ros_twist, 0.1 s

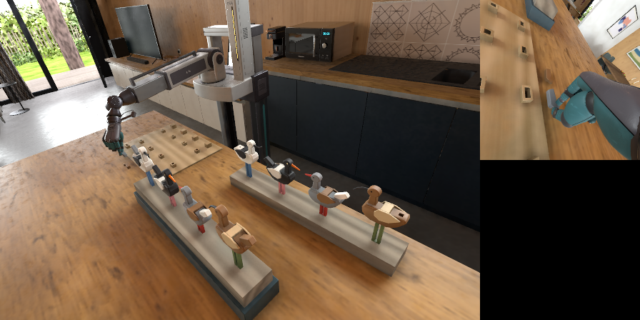R 773 108 957, 6 -1 -100, 71 70 4, 0, tips 16 39 122, 16 60 122, 7 34 79, -8 29 69, -17 30 61. Base. Camera 1129 1298 1541, -58 -61 -54, -67 73 -11

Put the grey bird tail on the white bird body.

twist: {linear: {x: 0.001, y: 0.001, z: 0.006}, angular: {x: 0.00, y: 0.00, z: 0.00}}
gripper: {position: 0.000}
thumb: {thumb_x: 0.000, thumb_y: 0.000, thumb_z: 0.000}
index: {index_x: 0.000, index_y: 0.000, index_z: 0.000}
middle: {middle_x: 0.000, middle_y: 0.000, middle_z: 0.000}
ring: {ring_x: 0.000, ring_y: 0.000, ring_z: 0.000}
little: {little_x: 0.000, little_y: 0.000, little_z: 0.000}
cmd_vel: {linear: {x: 0.000, y: 0.000}, angular: {z: 0.00}}
